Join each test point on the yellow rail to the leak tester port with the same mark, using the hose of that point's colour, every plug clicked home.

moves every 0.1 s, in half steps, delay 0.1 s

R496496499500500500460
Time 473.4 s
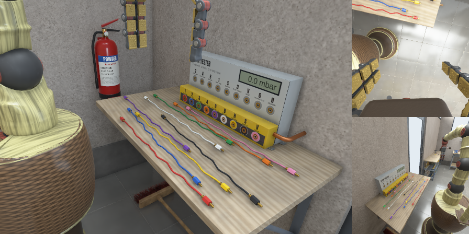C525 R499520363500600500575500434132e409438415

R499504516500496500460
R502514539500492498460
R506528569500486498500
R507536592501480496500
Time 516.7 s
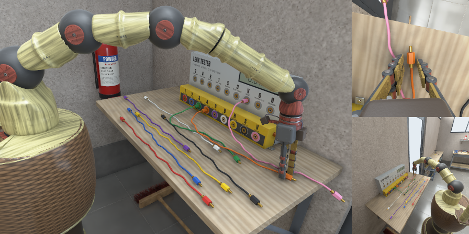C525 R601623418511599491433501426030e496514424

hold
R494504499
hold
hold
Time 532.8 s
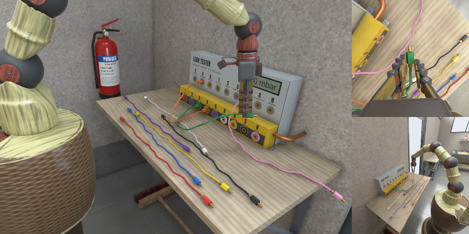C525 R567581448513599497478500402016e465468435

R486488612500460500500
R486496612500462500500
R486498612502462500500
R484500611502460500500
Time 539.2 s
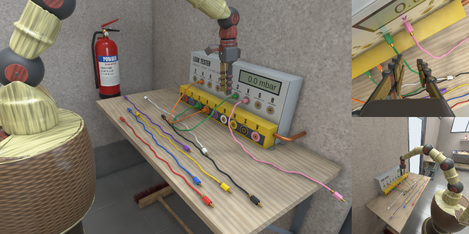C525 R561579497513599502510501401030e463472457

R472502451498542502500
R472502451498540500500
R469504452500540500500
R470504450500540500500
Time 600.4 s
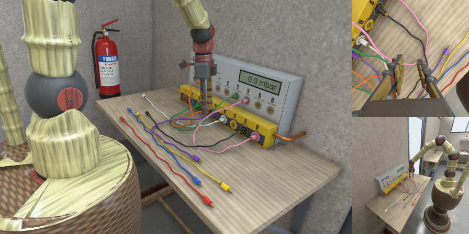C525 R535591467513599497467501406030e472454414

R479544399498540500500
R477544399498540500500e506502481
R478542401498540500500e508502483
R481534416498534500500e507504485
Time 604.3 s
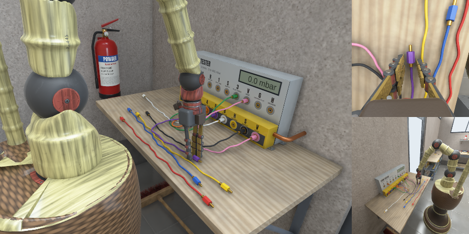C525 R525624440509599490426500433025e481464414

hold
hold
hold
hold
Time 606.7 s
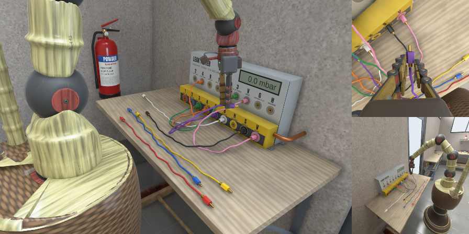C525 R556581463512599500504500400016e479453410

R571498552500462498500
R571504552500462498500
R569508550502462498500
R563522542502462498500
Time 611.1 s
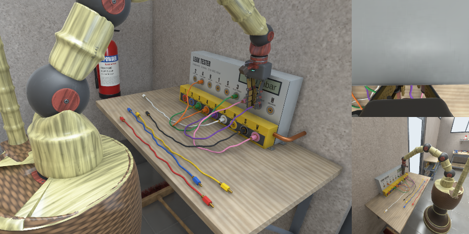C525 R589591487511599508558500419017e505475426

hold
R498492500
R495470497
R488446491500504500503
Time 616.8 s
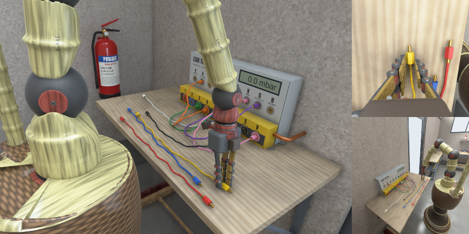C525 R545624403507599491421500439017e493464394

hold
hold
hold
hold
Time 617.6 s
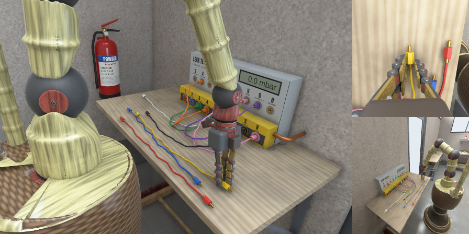C525 R546621403507599491422500438016e492463394

R503422525500468500500
R509430545500460500500
R514438560500458502500
R514444568500460502500
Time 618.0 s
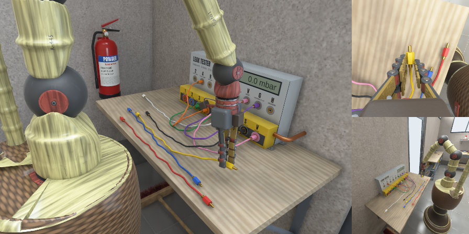C525 R547606409509599493438500421016e481455393

R515444571500460500500
R515446571502460500500
R513448570502460500500
R515450571502460500500
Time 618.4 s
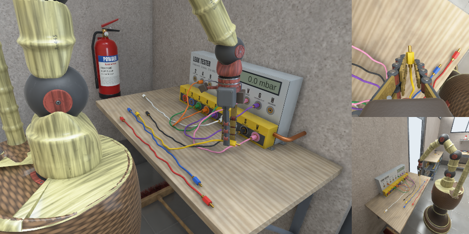C525 R550595424511599495463500407016e477452396

R515454573502460500500
R518456576502460500500
R518460578502460500500
R518464580500460500500
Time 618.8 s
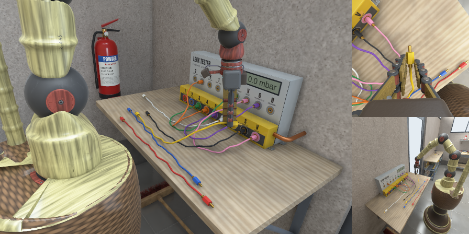C525 R554586440511599499491500400016e476451400

R516468579500460500500
R518474580502460500500
R517482581502460500500
R519492582502460500500
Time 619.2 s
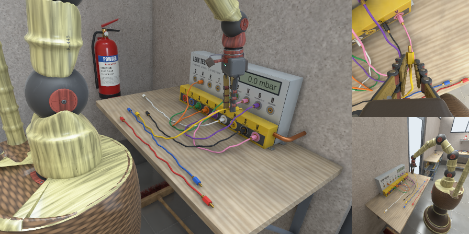C525 R557581456510599502520499402016e479452406

R519500584502460498500
R519512582502460498500
R518526578502462498500
R512560558502472500500
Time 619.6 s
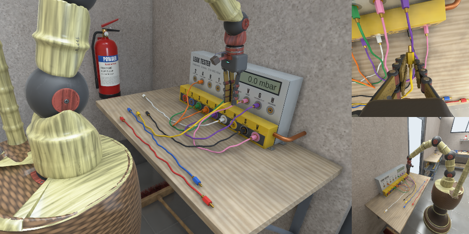C525 R562582474510599505547499412016e484457414

R505592532502484500500
R501610513502492498500
R499608506
R493592513
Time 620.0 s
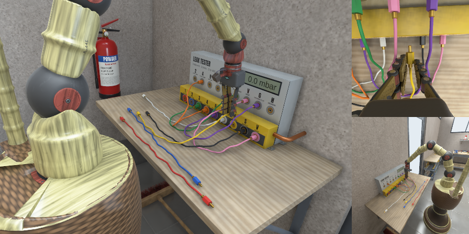C525 R563601481509599506557500418016e493466423

R493572525
R496552530
R497540524
R499520512
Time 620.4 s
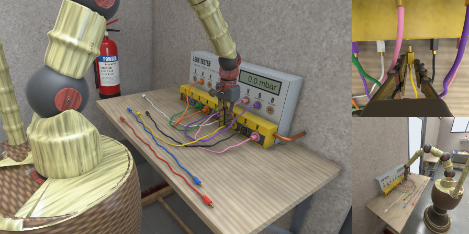C525 R562616487509599506557500418016e498475430

R498504502
hold
hold
hold
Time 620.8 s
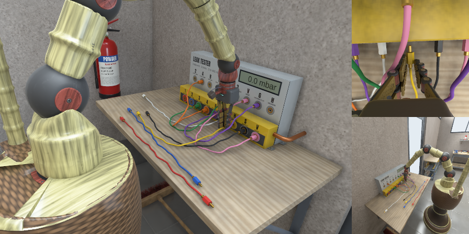C525 R562618488510599507557500418016e498477432

hold
R502498498
hold
hold
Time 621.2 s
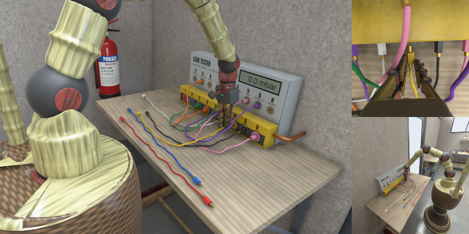C525 R563618488509599507557500418016e499477432

hold
R504496501500498502500
R509494504500496502500
R513494507
R513496507
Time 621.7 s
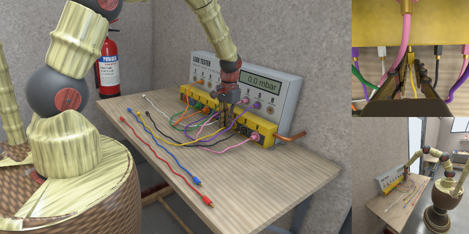C525 R564618488508599506558500419016e500478432

R513496507
R512496509500500498500
R512496509
hold
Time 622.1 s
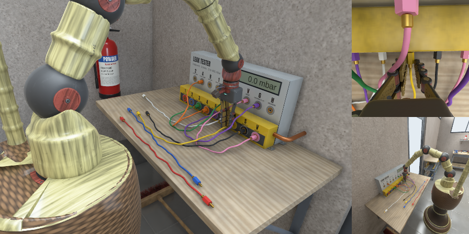C525 R565617489508599506558500419016e501480433

R511496506
hold
hold
hold
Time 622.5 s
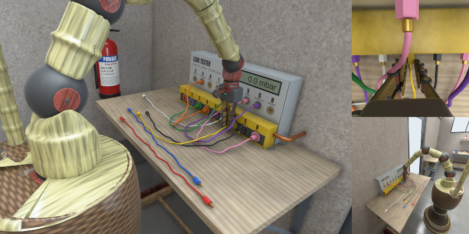C525 R566618490508599506558500419016e501480434

R513492507503500497500
R520490512505498495500
R527488518
R534486522506500493500
R539484527506500489500
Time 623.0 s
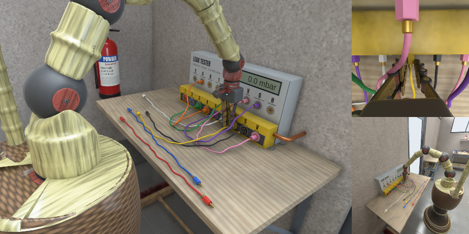C525 R567618490508599506559500419016e502481434

R545482530509500488500
R545482530
R536482524
R527486518508502491500
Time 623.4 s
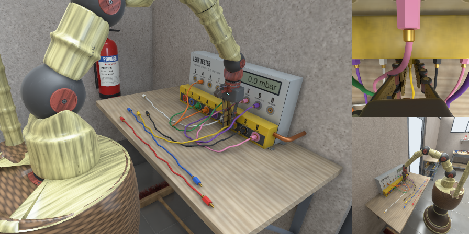C525 R568618491508600506559500420016e503482435

R514490509505502495500
R505492503503502497500
R497496497502502498500
R497496497
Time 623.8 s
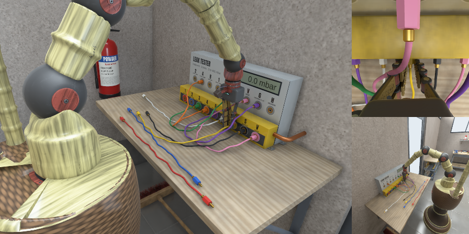C525 R568618491508600506559500420016e502482434

R497496495
R497496495500502500500
hold
hold
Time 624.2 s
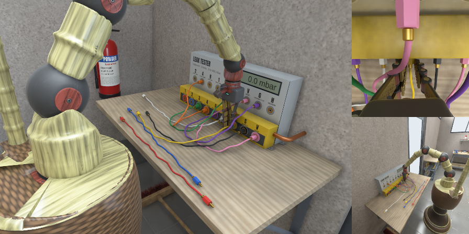C525 R568618491508599506559500419016e502480434

R497496497500502500511
hold
hold
hold
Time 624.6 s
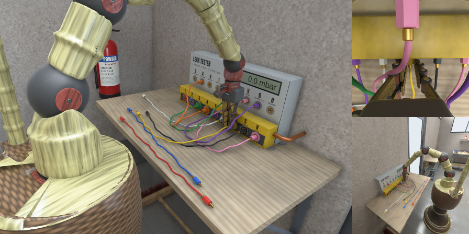C525 R567618491508599506559500419018e502480434

R498496498
hold
R498494500
R495470497
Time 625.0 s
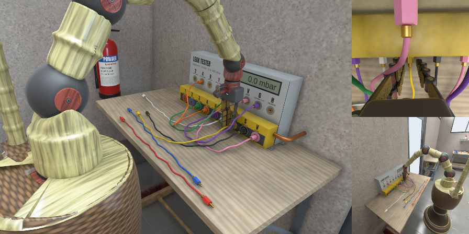C525 R567617490508599506558500419027e501480433

R491440492500498500503
R490408490500488498500
R486392489500476500500
R485382493500470500500
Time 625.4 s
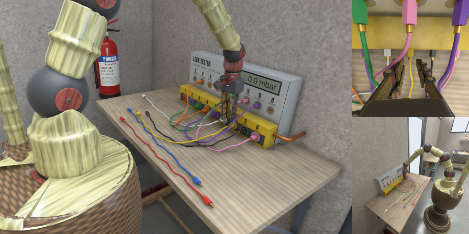C525 R566605489509599507563500422029e497474430

R480386496500468500500
R455408509500466500500
R426434523500466500500
R401466534500466500500
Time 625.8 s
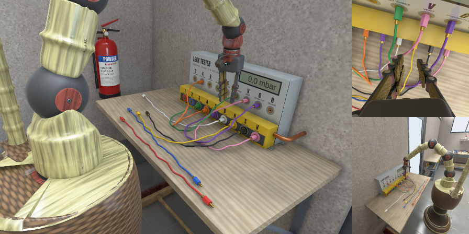C525 R559585490507599509579500439030e489462423

R393486540500466500500
R391500540500468502500
R393504540502468502500
R394510538502468502500
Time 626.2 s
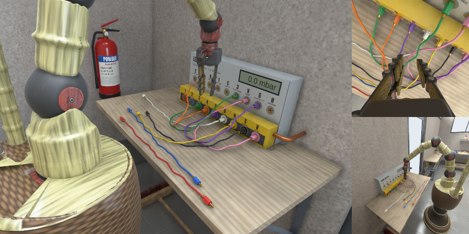C525 R537582498506599511591499459030e478457423

R394516536502466500500
R396522537502466500500
R396528537502468502500
R398532537502468502500
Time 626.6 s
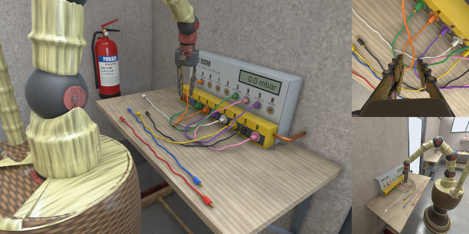C525 R515587506503599512598499481030e469456425

R400534536502468502500
R400532536502468502500
R400532538502468502500
R398534537502468500500
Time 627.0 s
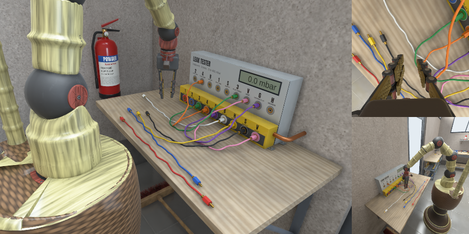C525 R494594515500599513600500504030e463458431

R398534535502468500500
R398532535502468502500
R402530536502468502500
R418528531502472502500
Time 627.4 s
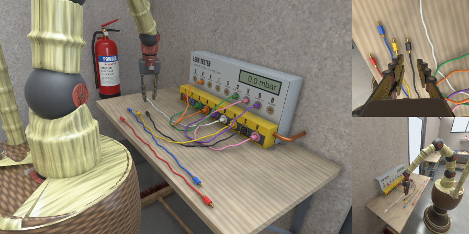C525 R473602523497599512596500527030e456462438

R438518523503480503500
R467508509502490502500
R490500500
hold
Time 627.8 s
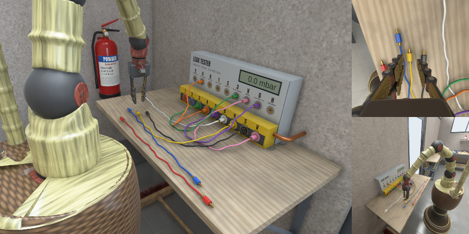C525 R462606527495599512592500538030e452465443

R502496498502500500500
R500496498
hold
hold
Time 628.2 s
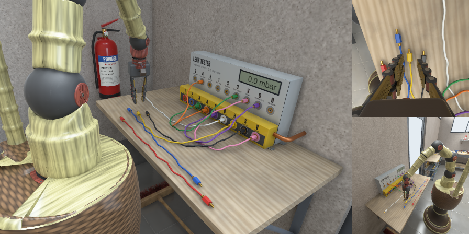C525 R462606527495599513592500539030e452465443

hold
R501496496
R501494496
hold
R501496496
hold
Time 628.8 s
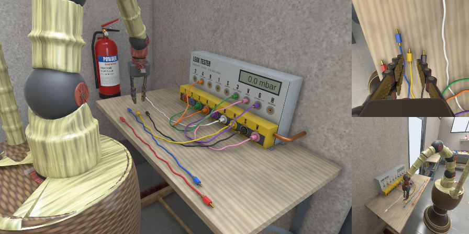C525 R462605527495599513592500538030e452465443

hold
R493516515494498499483
R485540532489496496500
R480566545485496493500
R480574545485496493500
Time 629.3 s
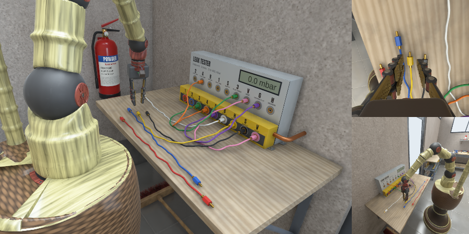C525 R461611531496600507592500540030e451469449

R486566526
R493550505498500498497
R492522490
R485504486502500500500
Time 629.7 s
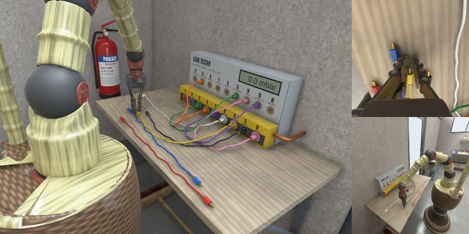C525 R458625536500600501591500541013e449481461

R480496489
R482494490
R490474492502500500500
R502450490504500501506
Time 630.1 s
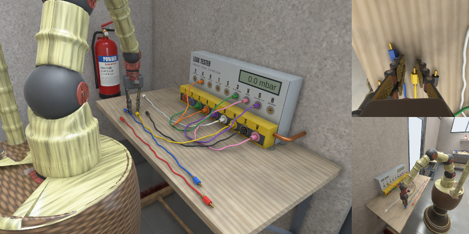C525 R454624534499600501591500541024e448480460

R522426476509500504500
R537420459513500507500
R539430459515500507500
R531450470511500506500
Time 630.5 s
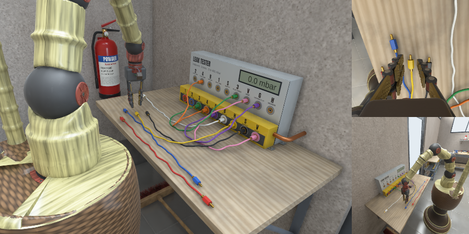C525 R459610529496600509591500541030e450470450

R516474485505500503500
R505490495
hold
hold
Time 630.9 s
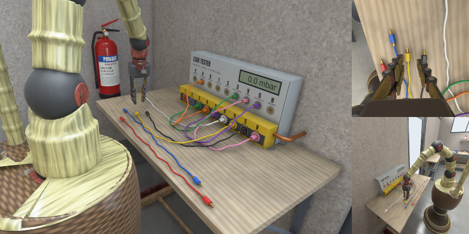C525 R462606527494599513591500541030e452465443

R501520488500498500496
R500546480
R501570478500498500500
R501572486502498500500
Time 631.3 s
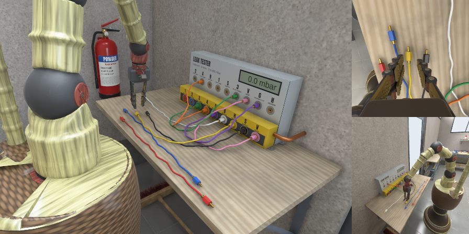C525 R462613525494599512591500542028e452467445

R500558490
R499534494
R499512496
hold
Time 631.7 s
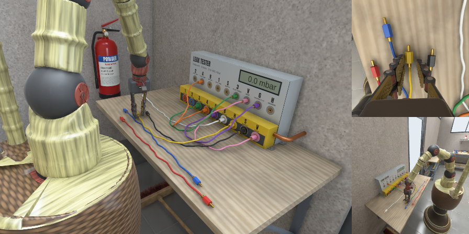C525 R462624523494599513590500543026e454473450

hold
R500498498500500500474
hold
hold
hold
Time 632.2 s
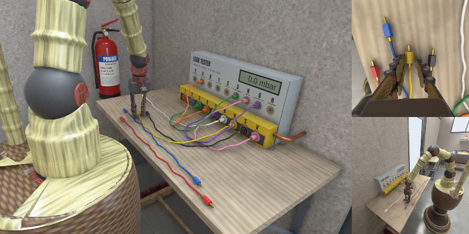C525 R462624523494599513590500543026e454474450

hold
hold
hold
hold
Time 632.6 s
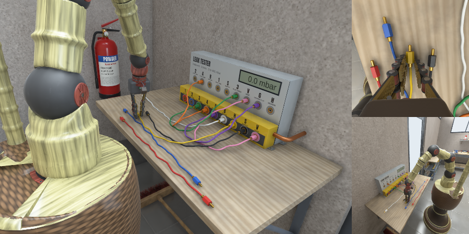C525 R462624523494599513590500543017e454474450

hold
hold
hold
hold
